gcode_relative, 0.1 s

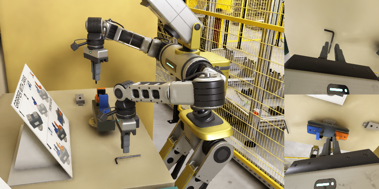R 415 -46 207, 0 0 -100, 38 -92 0, 8. L 367 254 43, 0 0 -100, -2 -100 0, 20. Base. Camera 607 1196 611, -28 -89 -36, -96 29 3

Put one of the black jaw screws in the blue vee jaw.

T1 G91 G1 X-4.0 Y26.6 Z-1.0 A-0.2 B0.1 C7.3 S0.0
